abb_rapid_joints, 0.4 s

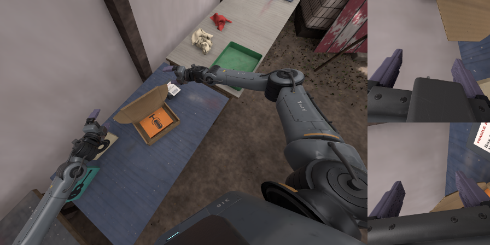R joints 68 45 -96 73 -2 8 -13, 718 -198 260, 69 59 -42, -32 -28 -91, 90. L joints 35 56 -60 101 -2 -23 -24, 633 243 261, 86 -30 -42, -40 13 -91, 90. Torso joints 565. Base. Camera 208 -26 871, 30 -16 -94, -47 -88 0
T_ROB_R: MoveAbsJ [68.4,45.0,-96.3,73.3,-1.7,8.3,-13.4], vmax, fine, tool0;
T_ROB_R: g_MoveTo 90.2;
T_ROB_L: MoveAbsJ [34.6,56.2,-59.7,101.2,-1.8,-23.4,-23.8], vmax, fine, tool0;
T_ROB_L: g_MoveTo 90.2;
Set_torso [564.7];
Set_base [0.0,0.0,0.0];

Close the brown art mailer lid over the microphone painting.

T_ROB_R: MoveAbsJ [66.9,41.4,-95.9,72.7,-1.0,5.2,-13.8], vmax, fine, tool0;
T_ROB_L: MoveAbsJ [35.6,50.2,-60.8,97.9,-0.9,-25.7,-26.4], vmax, fine, tool0;
Set_base [0.1,-0.1,0.0];
